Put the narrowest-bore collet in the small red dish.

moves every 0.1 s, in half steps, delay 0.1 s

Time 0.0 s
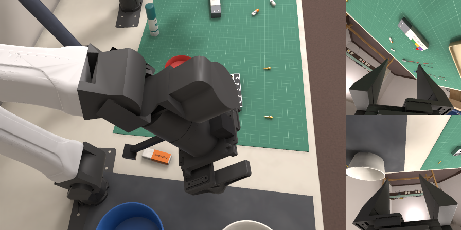C555 R505621306565576500496503600075 L512621456564577494464537586075

hold
R503502519499492503500
R508506546498482505460
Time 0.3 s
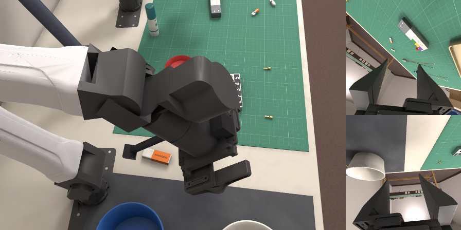C555 R505621306565576500496503600075 L512621456564577494464537586075

R512506568496472506460
R516504584496464509460
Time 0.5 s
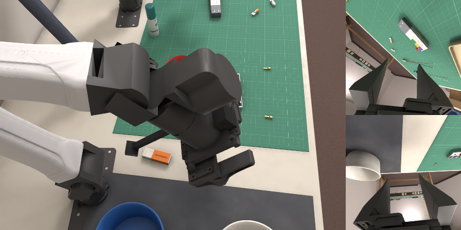C555 R506622311563577504489504599062 L512621456564577494464537586075

R518504592496460509469
R517508595496458509500
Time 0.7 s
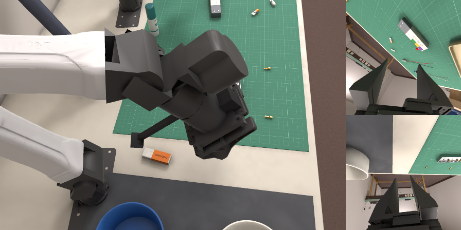C555 R508622319560579511477504597023 L512621456564577494464537586075

R516512593494458510500
R517514595495458512500
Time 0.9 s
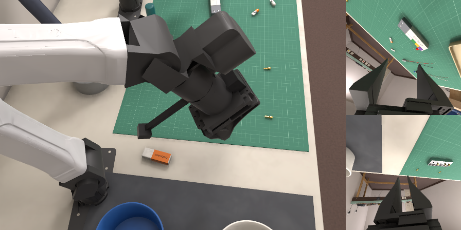C555 R509623326557581516468505594020 L512621456564577494464537586075

R517514595495458512500
R517514595497458511500
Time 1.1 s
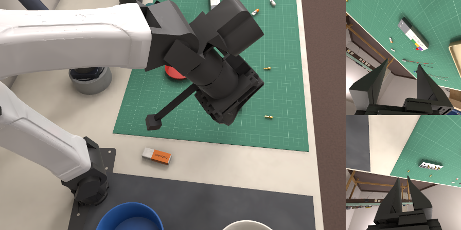C555 R511624335552583521455505589020 L512621456564577494464537586075

R514516594497456511500
R512520593495458512500
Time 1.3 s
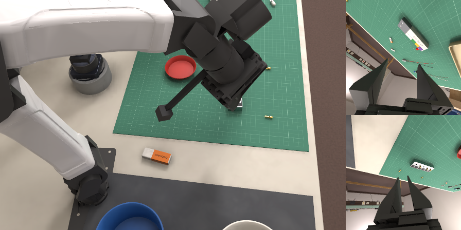C555 R513625344546584527444505582020 L512621456564577494464537586075

R511522591495458512500
R511524591495458512500
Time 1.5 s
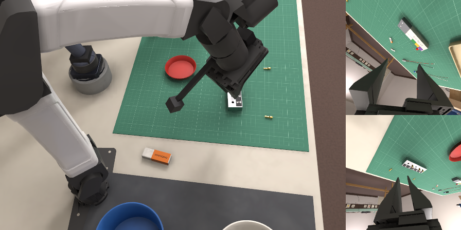C555 R515627355538586533431503572020 L512621456564577494464537586075

R508528586494462510500
R507534575496472509500
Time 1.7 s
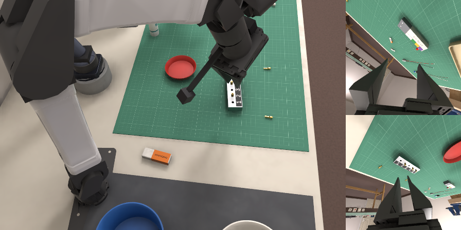C555 R516629364531588536422502562020 L512621456564577494464537586075

R504536552496482506500
R500536531
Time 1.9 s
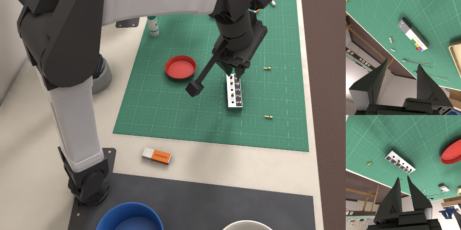C555 R517631369527589537418501557020 L512621456564577494464537586075

R500526513
R501514506
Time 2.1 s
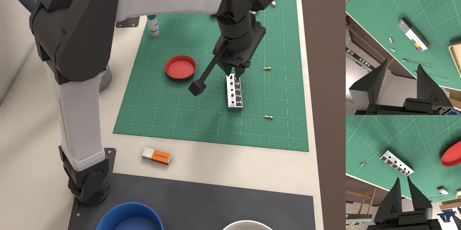C555 R517636373524590537416500554020 L512621456564577494464537586075

hold
hold
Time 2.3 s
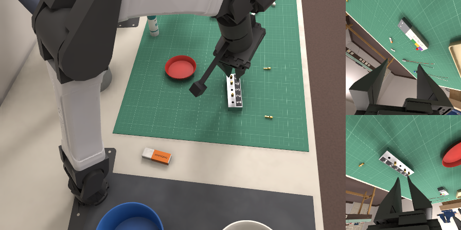C555 R517636373524590537416500554020 L512621456564577494464537586075

R499504503
R496514506502500499500
R496526509504500498500
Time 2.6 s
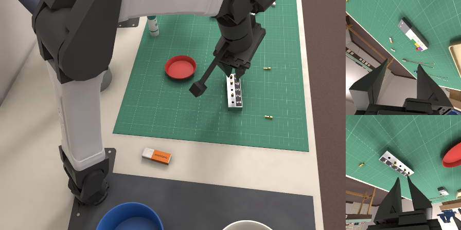C555 R517637373524590537415500553020 L512621456564577494464537586075

R496532509504500500500
R499530507
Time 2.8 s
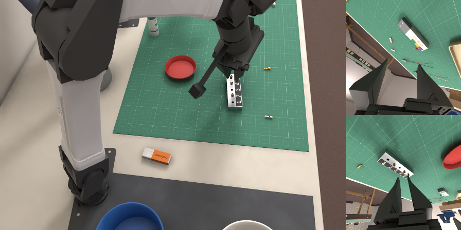C555 R517639374524589538415501553020 L512621456564577494464537586075

R500524504
R499518503
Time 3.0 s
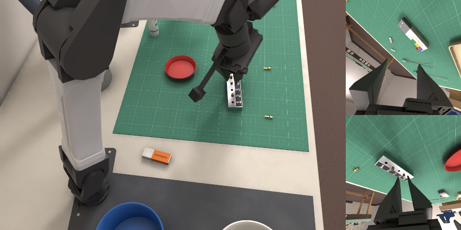C555 R517641374524589539415500553020 L512621456564577494464537586075

hold
hold
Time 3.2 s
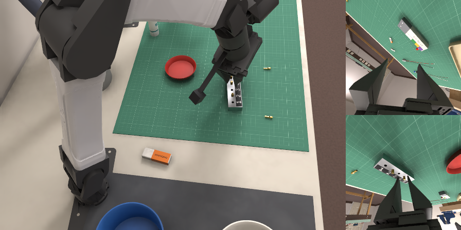C555 R517643374524589539415500553020 L512621456564577494464537586075

R499504503502500499497
hold
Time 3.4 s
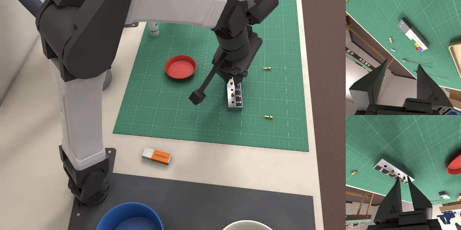C555 R517643374524589539415500553020 L512621456564577494464537586075

R498504501501500502497
hold
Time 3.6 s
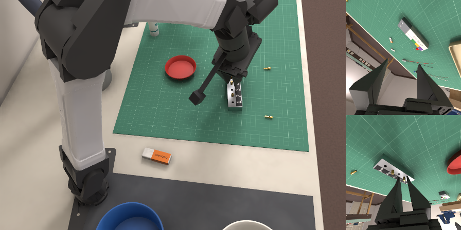C555 R517643374525589539415500553017 L512621456564577494464537586075

R498504501501500502497
hold
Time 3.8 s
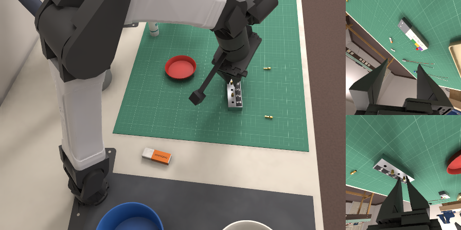C555 R517643374525589539415500553014 L512621456564577494464537586075

R498504501500500500497
hold
